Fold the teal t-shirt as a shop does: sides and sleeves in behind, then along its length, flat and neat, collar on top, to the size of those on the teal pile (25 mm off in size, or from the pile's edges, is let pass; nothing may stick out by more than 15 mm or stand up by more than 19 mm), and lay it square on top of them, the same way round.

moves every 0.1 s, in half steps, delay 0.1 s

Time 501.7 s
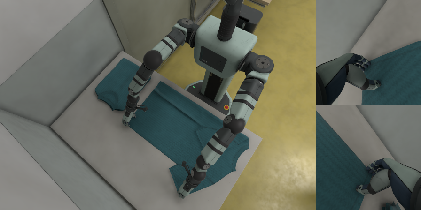C568 R424784336500600500437500422049t512508605i518570605m503570605r489571602e474680377 L503783234499600499563501578050t513492604i518430605m503429605r490429602e562709304

R507506507t502528494i500484498m500491498r500494500 L507508510t502473495i500516498m500508499r500504500
R506506506t503530492i499483497m500489498r500494500 L507506510t502471492i500518497m500510499r500504500
R503506506t502519494m500490498r500492500 L506506508i500514498m500510499r500507500
R504504507t500505499m500492500r500491500 L507506510t500492498m500508500r500509500
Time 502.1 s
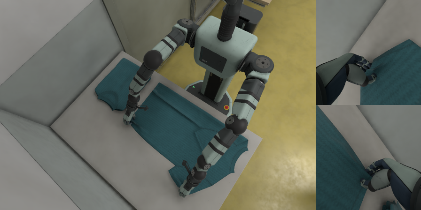C568 R425784337500600500437500422013t514532601i517555604m503561604r489563602e475680377 L504784235499600499563501578016t514468601i518443604m503436604r490435602e564707303

R506504508t499496502i500498500r500491500 L509504511t499503502i500502500r500509500
R506504508t499495502m500498501r500495500 L507504510t499505503i500501501r500505500
R506504508t499491503i501502501m500502501r500501500 L506506508t499510504i500497501m500499501r500501500
R507506507t499490504i501505502m500503502 L506506511t499513504i500495502m500499501r500498500
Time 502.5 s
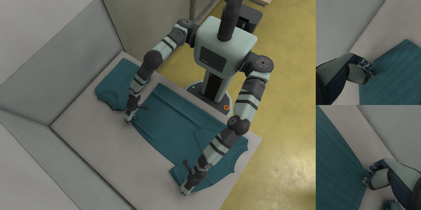C568 R425785338499600499437499422006t514534601i517551603m503554603r489554602e475680377 L505784236499600499563501578005t514464600i518449603m503444604r490445602e566705302

R507506507t499490503r500504500 L507508513t499512504i500494502
R507508507t499494502i500502501m500500501r501500500 L507508510t500506502i500498501m500501501r500501500
R506508508t500502500i500499500r500495500 L506510508t500499500m500499500r500504500
R506508508t501511497i500494498m500497499 L506510508t501489497i500506499m500502500r500505500
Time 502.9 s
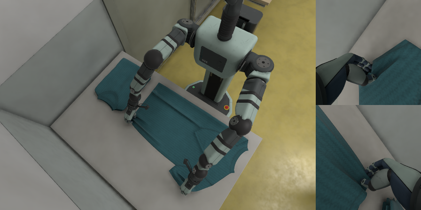C568 R426784338499600499437499422016t513527603i518555605m503556605r489557602e475679377 L506783237499600499563501578018t513474604i517445605m503443605r490443602e567704301

R506508508t502520492i499488496m500494498 L506510511t502480493i500511497m500505499
R507508507t502522490i499487496m500493498 L506508511t503475489i500514495m500508498
R507506507r500499500 L507506510i499511496r500502500
R506506508i500488496m500495499r500499500 L506506508t502483492i499511496m500505499r500502500
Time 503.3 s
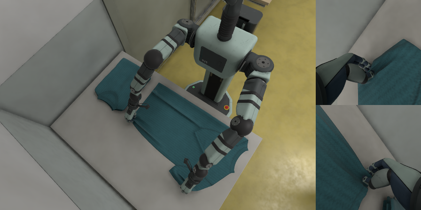C568 R427785339499600499437499422002t514537601i517551603m503552603r489551602e475679377 L506784238499600499563501578001t514463601i518450604m503448604r490448602e568703301

Rt502516492i500487496m500495499r500498500 L504508507i499512496m500504499r500502500
Rt502517492m501494498r500498500 Li500513495r500502500
Ri500486495r500497500 Lt503483491i500514495m500505498r500502500
Rt502518491i500485495m501493498 Lr500502500
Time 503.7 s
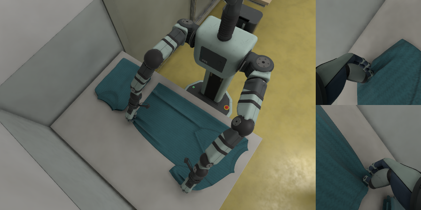C568 R427784340499600499438499422001t514538601i517551604m503551604r489550602e476678377 L507784239499600499563501578000t513461601i517449604m503449604r490450602e569702300

Rm500493498 L503508506t502482491i499515495
Rr500499500 Lm501505498r500501500
Rt502519490i498485494m500493497r500498500 Lt502482490r500501500
Lt502481490i499516494m501506498r500502500
hold
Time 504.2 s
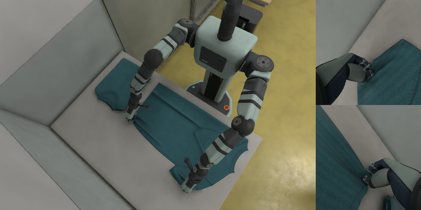C568 R427784340499600499437499422001t514537601i518550605m504550604r489547602e475678377 L507784238499600499563501578000t514461601i518450605m504450603r490452602e569702300

R501508504m500493497
hold
R501506504 L502506507503502497500
R503502503501502499500 L503496506504502496500t502480489
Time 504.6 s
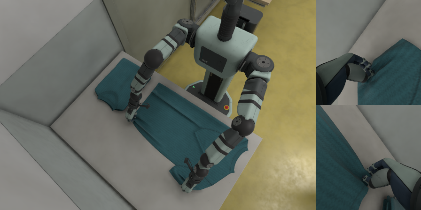C568 R427784340499600499438499422001t514537601i517551605m503550604r489546602e476678377 L507784238499600499563501578000t514462602i519450605m504451604r490454602e569702300

R503498503i500484494 L503488506504502496500
R503494503 L501482504503500497500i498516493m500506498
R503492506499500501500 L503476506503500497500r500501500
R503492506497500503500t502520490 L504474507i498517493
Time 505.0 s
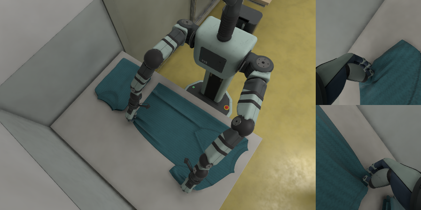C568 R428784340500600499437499422000t514537602i517550605m503550604r489546602e476677377 L507781239502600502563497577000t514461602i518450605m504451604r490454602e569700300

R501492504497500503500m500493497 L506474506501500499500
R503490503497500503500 L507472507503500497500
R503490503496500501500t503520489i500483493r500499500 L507470510503500497500t503480489
R504488504494500503500m501492497 L507468513503500497500
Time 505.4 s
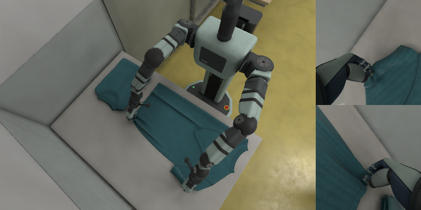C568 R428782340498600497437496422000t514538602i517551605m503550604r489546602e477676377 L508776240503600504563495577000t513461602i516450605m504452604r490455602e570696300

R504488507494500506500 L510464515503500497500
R504488507494500506500t502521489 L514462517503500497500
R504486507494500503500 L517462519504500496500
R506486508494500503500 L520460525506500497500
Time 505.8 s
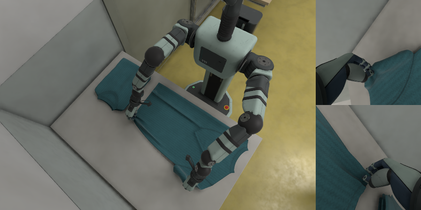C568 R429779341494600493437491423000t514537602i518551605m504550605r489545602e478674377 L510768243506600506563492577000t513461602i516450605m504452604r490455602e573688300

R506486511494502506500 L523458531506500497500
R509486511493500507500 L528458535504500496500
R510486513492500506500r500499500 L533460540504500496500
R510486515492500506500 L538462545506500494500
